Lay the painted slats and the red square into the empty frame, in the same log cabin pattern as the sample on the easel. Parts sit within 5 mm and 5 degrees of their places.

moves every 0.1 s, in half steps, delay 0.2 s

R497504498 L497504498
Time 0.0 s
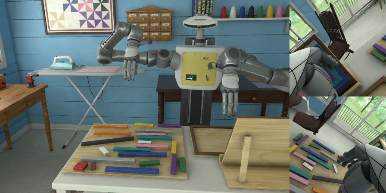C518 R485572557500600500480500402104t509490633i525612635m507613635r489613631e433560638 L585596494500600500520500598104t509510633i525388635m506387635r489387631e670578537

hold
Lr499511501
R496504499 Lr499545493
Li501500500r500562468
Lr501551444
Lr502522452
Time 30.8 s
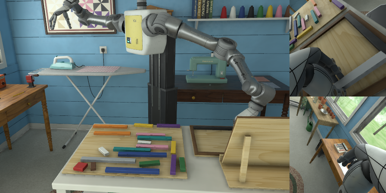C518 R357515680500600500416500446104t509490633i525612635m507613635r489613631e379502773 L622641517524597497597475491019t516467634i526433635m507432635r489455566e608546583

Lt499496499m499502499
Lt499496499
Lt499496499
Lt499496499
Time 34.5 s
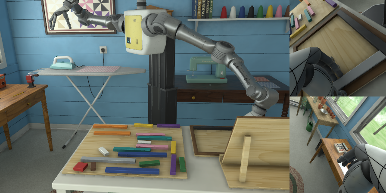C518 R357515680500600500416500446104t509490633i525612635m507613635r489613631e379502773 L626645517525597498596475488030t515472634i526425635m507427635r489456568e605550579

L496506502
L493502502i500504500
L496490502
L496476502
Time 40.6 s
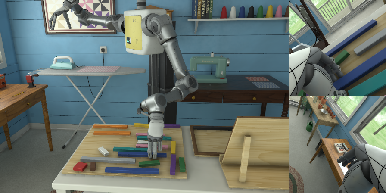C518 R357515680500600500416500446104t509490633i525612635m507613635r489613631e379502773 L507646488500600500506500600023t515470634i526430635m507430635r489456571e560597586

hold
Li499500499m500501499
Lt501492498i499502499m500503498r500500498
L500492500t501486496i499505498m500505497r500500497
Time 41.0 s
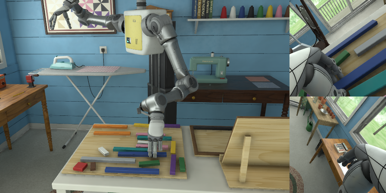C518 R357515680500600500416500446104t509490633i525612635m507613635r489613631e379502773 L507646488500600500506500600019t515469634i526433635m507433635r489456571e560597586

L500478500t501487496r500500497
L508466503t501488497i499506499m500506498r500500497
L520462510503500500500t500488497r500500497
L539468521506500499500t500488497r500500497
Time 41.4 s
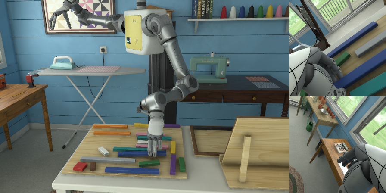C518 R357515680500600500416500446104t509490633i525612635m507613635r489613631e379502773 L507643488500600500506500600017t516466634i525433635m507433634r489456568e561596585

L561478532507500500500t500488497r500499497
L579490541510502500500t500488497r500499497e569472528
L590496546510502500500t500488497r500499497e576466535
L595500550510500500500t500488497r500499497
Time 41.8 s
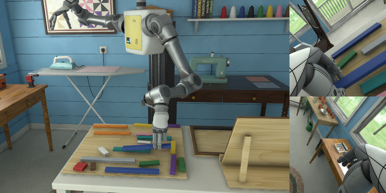C518 R357515680500600500416500446104t509490633i525612635m507613635r489613631e379502773 L516637493500600504506496600017t516467634i525433635m507433635r489455564e571592590

L597502551510500500500t500488496
L597502551511500498500t500488496r500499499
L597502551511502498500t500488496
L595502550510502500500t500488497
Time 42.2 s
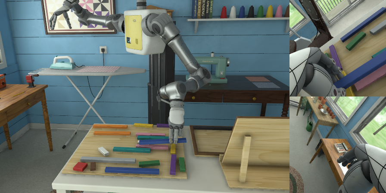C518 R357515680500600500416500446104t509490633i525612635m507613635r489613631e379502773 L536636504501599511507489599017t516466634i525433635m507433635r489454561e586585600

L595502550510500500500t500488497
L597504551510500500500t500488497
L597502551511500498500t500488497
L595502550511500498500t500488497
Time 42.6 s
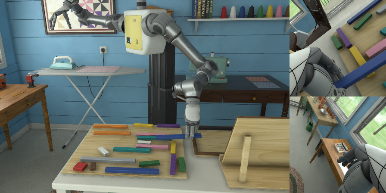C518 R357515680500600500416500446104t509490633i525612635m507613635r489613631e379502773 L556636515501598518507482598017t516467634i525433635m507433635r489454561e598576611

L595502550511502498500t500488496
L597504551510502500500t500488496
L597506551510500500500t500488496
L597510551510500500500t500488497
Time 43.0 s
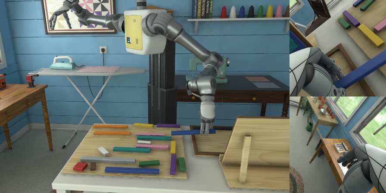C518 R357515680500600500416500446104t509490633i525612635m507613635r489613631e379502773 L576637525502597525508475596017t516466634i525433635m507433635r489454561e607565620

L595512550510500497500t500488497e521462535
L592514547510500497500t499488497e499498542
L586516545510502500500t499488497e479528542
L569516538510502500500t499488497e480528530
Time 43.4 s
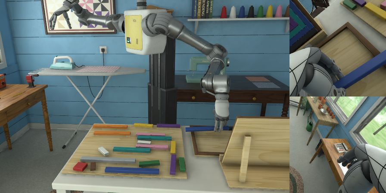C518 R357515680500600500416500446104t509490633i525612635m507613635r489613631e379502773 L596638536503595532508468594017t516466634i525433635m507433635r489454561e610559628

L548514525t499488496e492508514
L528510513504500498500t499488496i500506498e502496504
Lt499488496
L502502501t499488497
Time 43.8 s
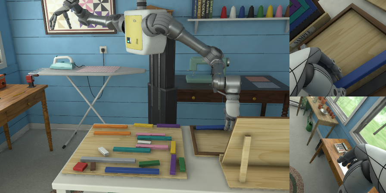C518 R357515680500600500416500446104t509490633i525612635m507613635r489613631e379502773 L608641543503593537509463593017t516466634i525433635m507433635r489454561e608563632

Lt499488497m499506498
Lt499488496
L502508501500498503500t499488496
L503518502500496507500t499488496
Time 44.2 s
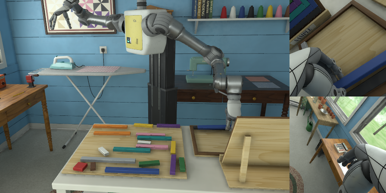C518 R357515680500600500416500446104t509490633i525612635m507613635r489613631e379502773 L609641544504593537509462592017t516467634i526433635m507433635r489454561e608563632

L503524502500496510500t499488497
L503520502t499488497
L503514500t499488497
Lt499488496
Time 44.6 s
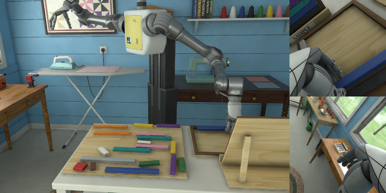C518 R357515680500600500416500446104t509490633i525612635m507613635r489613631e379502773 L609644544499593538509462592017t516467634i526433635m506434635r489454561e607564631

Lt499488496
Lt499488496
Lt499488497
Lt499488497
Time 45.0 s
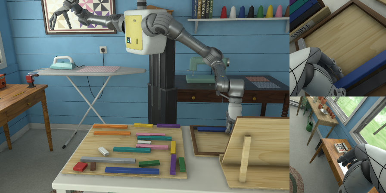C518 R357515680500600500416500446104t509490633i525612635m507613635r489613631e379502773 L609645544499593538509463592017t516467634i526433635m506434635r489454561e607564631

Lt499488497
L502502501t499488496
Lt499488496
Lt499488496
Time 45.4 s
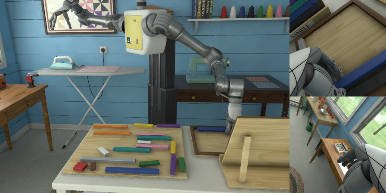C518 R357515680500600500416500446104t509490633i525612635m507613635r489613631e379502773 L609645544499593538509463592017t516467634i526433635m506434635r489454561e607564631

Lt499488497
Lt499488497
L502502501t499491498i499504499m500504499
L504502501t500497499i500501499m500501499
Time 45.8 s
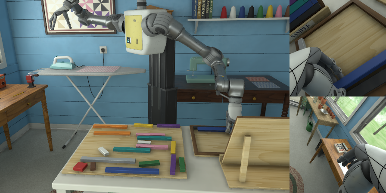C518 R357515680500600500416500446104t509490633i525612635m507613635r489613631e379502773 L609645544499593538509463592017t516467634i526433635m506434635r489454561e607564631

L506502502t500500499i500499500m500499500
L506500502t500501500
Li500499500m500499500
L502498504t500501500i500499500m500499500
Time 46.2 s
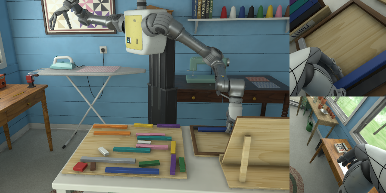C518 R357515680500600500416500446104t509490633i525612635m507613635r489613631e379502773 L610645544499593538509463592020t516468633i526432635m507432635r489454561e607564631

L501498506t500503500i500497500m500497500
L503500510i500496500m500496500r500501502
L502502514r500502505
L502502514m500498500r500501506
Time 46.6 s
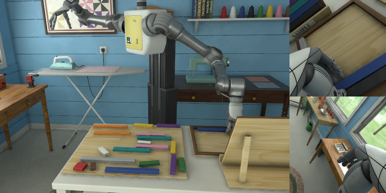C518 R357515680500600500416500446104t509490633i525612635m507613635r489613631e379502773 L610644545499593538509463592024t515470634i526430635m507430635r489454561e607563632

L500502510r500501505
L501502506
L500504503
L501504496i499501500
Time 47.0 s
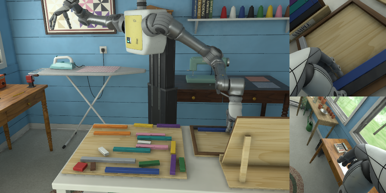C518 R357515680500600500416500446104t509490633i525612635m507613635r489613631e379502773 L611644547499593537509463592029t515472634i526426635m507426635r489456567e607563634

L500502493
L500492493
L498480496r500500502
L487474498e496504512
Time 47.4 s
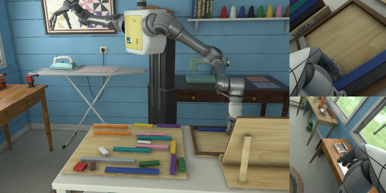C518 R357515680500600500416500446104t509490633i525612635m507613635r489613631e379502773 L611644546499593538509463592029t515472634i525427635m507427635r489456568e607563633

L473476500497500500500r500500502e483522520
L444484501496500499500r500500502e475530524
L418490500493500500500
L398496500493500500500
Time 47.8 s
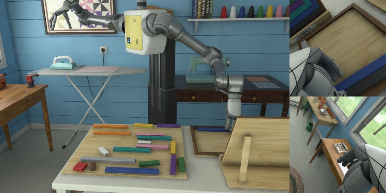C518 R357515680500600500416500446104t509490633i525612635m507613635r489613631e379502773 L606639545499593536509464593029t515472634i525427635m507427635r489456570e605566636

L391500500493500500500
L388502500493500500500
L388504500493500502500
L390504499493500502500
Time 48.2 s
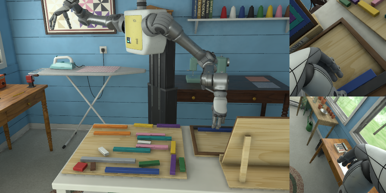C518 R357515680500600500416500446104t509490633i525612635m507613635r489613631e379502773 L585637545500595531508469595029t515472634i525427635m507427635r489456571e597574640

L390504499493500500500e460540498
L390502499493498500500e467532491
L388502500492498501500e481522481
L388502500492500501500e482522477
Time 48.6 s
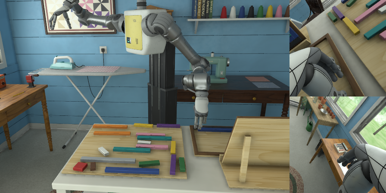C518 R357515680500600500416500446104t509490633i525612635m507613635r489613631e379502773 L562637545500597526508474596029t515472634i525427635m507427635r489456571e588583639

L390504499493500502500e469532475
L390504499494500501500e469530465
L391504500493500500500e462534464
L391502500493500500500e449538468
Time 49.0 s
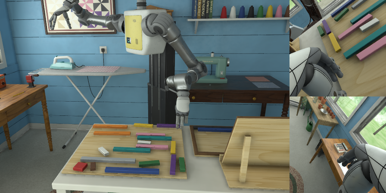C518 R357515680500600500416500446104t509490633i525612635m507613635r489613631e379502773 L538637544499598520507480598029t515472634i525427635m507427635r489456571e582589634

L388502500493500502500e453534459
L388502500492500501500e450532456
L391502500493500500500e439536458
L390502499493500500500e435534453
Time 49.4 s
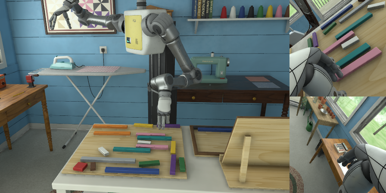C518 R357515680500600500416500446104t509490633i525612635m507613635r489613631e379502773 L514637544500599515507485599029t515472634i525427635m507427635r489456571e572597626

L390504499493500502500e437530447
L391506500493500502500e429530455
L391506500493500500500e428524450
L390510499493500500500e428518442
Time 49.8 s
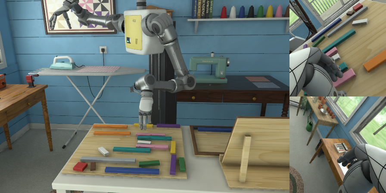C518 R357516680500600500416500446104t509490633i525612635m507613635r489613631e379502773 L490638543500600509506491599029t515472634i525427635m507427635r489456571e558604617

L391514497492500501500e423516453
L397514499492500501500e420516467
L407512502494500501500e434506454
L434512502494500501500e456500458
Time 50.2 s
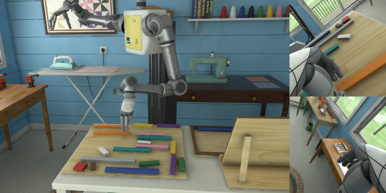C518 R357515680500600500416500446104t509490633i525612635m507613635r489613631e379502773 L467640543500600503506497600029t515472634i525427635m507427635r489456571e542607608

L461510499e471500476
L484506498
hold
hold
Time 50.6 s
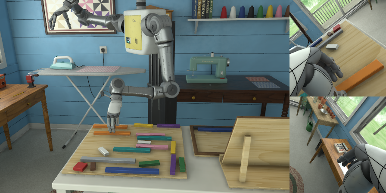C518 R357516680500600500416500446104t509490633i525612635m507613635r489613631e379502773 L454641543501600500506500600029t515472634i525427635m507427635r489456571e535607602

hold
hold
hold
hold
hold
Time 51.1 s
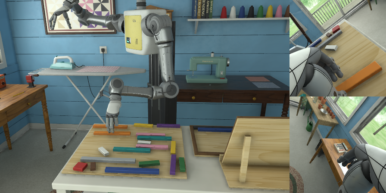C518 R357515680500600500416500446104t509490633i525612635m507613635r489613631e379502773 L454641543500600500506500600029t515472634i525427635m507427635r489456571e536607602

L504512501
L504520501
L504524501
L503522500
hold
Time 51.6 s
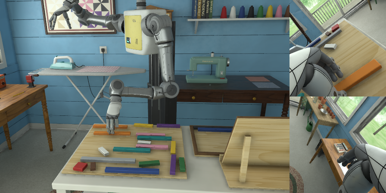C518 R357515680500600500416500446104t509490633i525612635m507613635r489613631e379502773 L454644543500600500506500600029t515472634i525427635m507427635r489456571e536607603

L502506501
hold
hold
Li500501500m500502500
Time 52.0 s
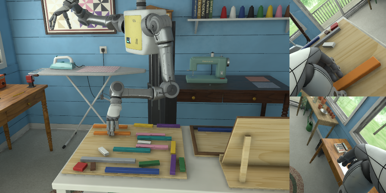C518 R357515680500600500416500446104t509490633i525612635m507613635r489613631e379502773 L454646543500600500506500600029t515472634i525427635m507427635r489456571e536607604

Lt500497501i500505500m500505500
hold
Lt501496500i500505500m500505500
Lt501495500i500504500m500504500
Lt500496499i500501499m500501499r500500499
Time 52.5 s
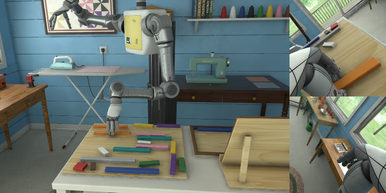C518 R357515680500600500416500446104t509490633i525612635m507613635r489613631e379502773 L454646543500600500506500600021t515469635i525432635m507432635r489456571e536607604

L501500498t500495499i500501499r500500497
L501486498t501494498i500503499m500503499
L504472498t500495499r500500497
L515464496500504500500r500500497
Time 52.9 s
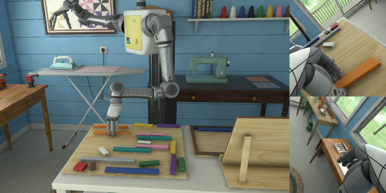C518 R357515680500600500416500446104t509490633i525612635m507613635r489613631e379502773 L454645543500600500506500600019t516467634i526432635m507432635r489456569e536608603

L531464495503510500500
L559472491504518501500e564484477
L583484484506526499500
L600494482507530498500
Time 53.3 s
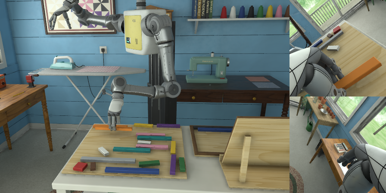C518 R357516680500600500416500446104t509490633i525612635m507613635r489613631e379502773 L460637542500600502513498599018t515468634i526433635m507433635r489456566e543606601

L609500480508530499500
L610502481508530499500
L610502481507530498500e623430481
L609502483507530498500e619418480
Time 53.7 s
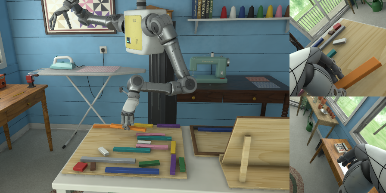C518 R357515680500600500416500446104t509490633i525612635m507613635r489613631e379502773 L482637538503600507534493594018t515468634i526433635m507433635r489456566e568597598

L610502481507530498500e613410481
L610502481507528498500e605402482
L609502483505528496500
L609502483505528496500
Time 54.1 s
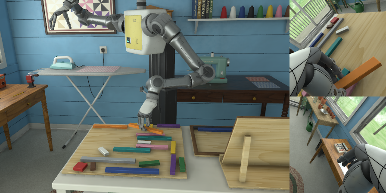C518 R357515680500600500416500446104t509490633i525612635m507613635r489613631e379502773 L505637535507599510554488584018t515468634i526433635m507433635r489456566e591579595

L609502483505530496500
L609502483505530496500
L609502483505530494500
L609502483505528494500
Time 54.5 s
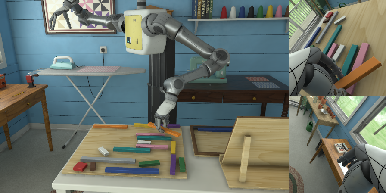C518 R357515680500600500416500446104t509490633i525612635m507613635r489613631e379502773 L527637531512599512570483569018t515468634i526433635m507433635r489456566e607555591

L609500483505528494500
L611502484505530494500
L608502485505530494500
L597502486504526495500
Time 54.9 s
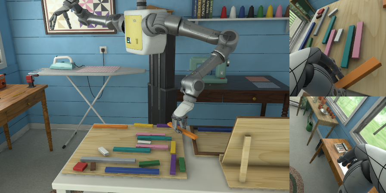C518 R357515680500600500416500446104t509490633i525612635m507613635r489613631e379502773 L550637528519597512582478552018t515468634i526433635m507433635r489456566e612529580

L585504488504524495500e435374393
L579506491502522494500e388384361
L581502487500522493500e377414373
L586496481500522493500e413456422
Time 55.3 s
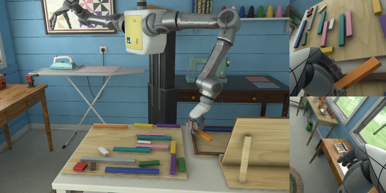C518 R358515680500600500416500446104t509490633i525612635m507613635r489613631e379502773 L569638526524597510590474536018t515468634i526433635m507433635r489456566e599504558

L592498486502524494500
L604504490502526494500
L610510491503528492500
L609516490503530492500
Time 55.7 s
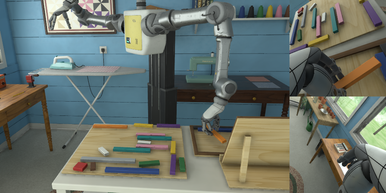C518 R357515680500600500416500446104t509490633i525612635m507613635r489613631e379502773 L589637521530595505593470520018t515468634i526433635m507433635r489456566e589501548

L603518488500530493500
L595516488500528493500
L573514492500524493500
L550510497499518494500
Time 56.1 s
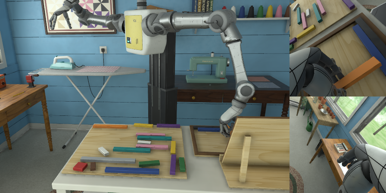C518 R357515680500600500416500446104t509490633i525612635m507613635r489613631e379502773 L610640518535594500594465499018t515468634i526433635m507433635r489456566e593510551

L526506499
L510502500
hold
hold
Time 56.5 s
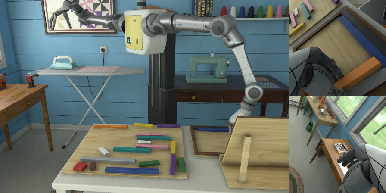C518 R357515680500600500416500446104t509490633i525612635m507613635r489613631e379502773 L617641517537593497592463492018t515468634i526433635m507433635r489456566e594515552

hold
hold
L500500503500502500500
L499500504
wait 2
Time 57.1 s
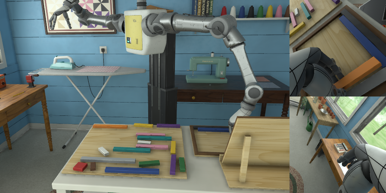C518 R357515680500600500416500446104t509490633i525612635m507613635r489613631e379502773 L617641517537593497592462491018t515468634i526433635m507433635r489456566e594514552

L500512500497500500500
L500522500
L500522503497500500500
L502516501
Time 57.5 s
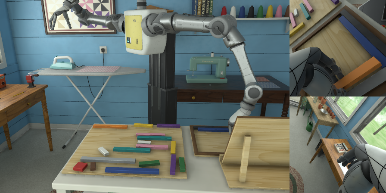C518 R357515680500600500416500446104t509490633i525612635m507613635r489613631e379502773 L617642517537593496592463491018t515468634i526433635m507433635r489456566e594516553

L502510501
hold
hold
hold
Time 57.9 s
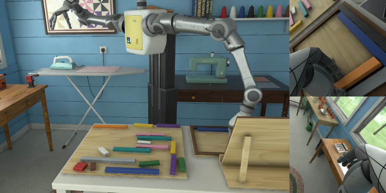C518 R357515680500600500416500446104t509490633i525612635m507613635r489613631e379502773 L617645517537593495592463491018t515468634i526433635m507433635r489456566e595518553

L502500504t501497500i500501500m500501500
L502500507t500501500i500501500m500501500
L504498505i500499500m500499500
hold
L503498502t500501500i500498500m500498500
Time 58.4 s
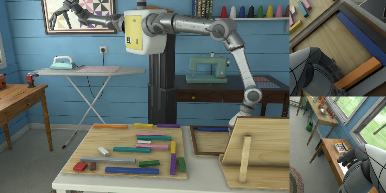C518 R357515680500600500416500446104t509490633i525612635m507613635r489613631e379502773 L617645518537593495592463491020t515469635i526433635m507433636r489456566e595518553

L506498502
L512498501t499504500i500495500m500495500r500500502
L516500502t500502500r500500504
L514500501
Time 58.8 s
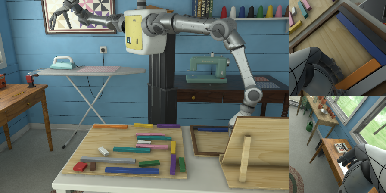C518 R357515680500600500416500446104t509490633i525612635m507613635r489613631e379502773 L618644518537593495592463491023t515470635i526431635m507431636r489456566e595518553

L512500501
Lr500500501
L502502501
L496502502m500501499
